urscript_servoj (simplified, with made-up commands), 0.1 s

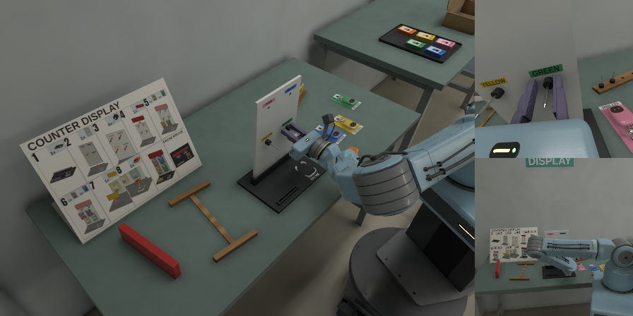R joints -13 84 -44 133 82 -84 -107, 407 -330 158, 36 -92 15, -93 -37 -5, 26. Torso joints 530. Base. Camera 897 359 850, -29 -65 -70, -91 41 0
servoj([-0.2262, 1.4601, -0.7702, 2.3140, 1.4247, -1.4715, -1.8665])
rq_move(162)
set_torso([0.530])
set_base([0.000, 0.000, 0.0000])

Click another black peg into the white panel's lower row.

servoj([-0.2306, 1.4613, -0.7687, 2.3189, 1.4287, -1.4704, -1.8640])
set_base([0.000, 0.000, 0.0001])
